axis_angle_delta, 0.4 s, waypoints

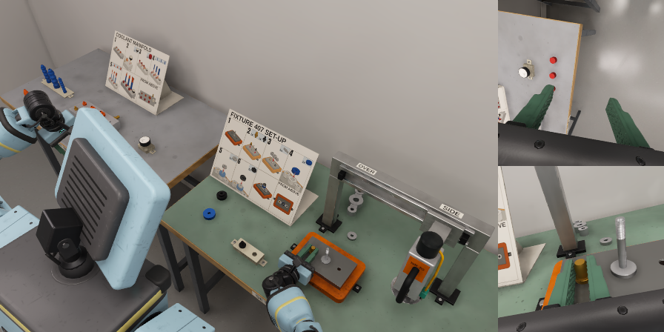R 600 -283 66, 99 -9 -13, -10 -100 0, 17. L 355 502 352, 26 7 -96, -95 18 -24, 72. Base. Camera -133 -566 1248, 57 41 -71, 56 -83 -3

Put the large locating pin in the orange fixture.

right position: 0.0 0.0 -0.1; rotation: 0.32 0.95 -0.04 0.5; gripper: 0.0
left position: 0.1 0.0 0.0
base: 0.0 0.0 0.0
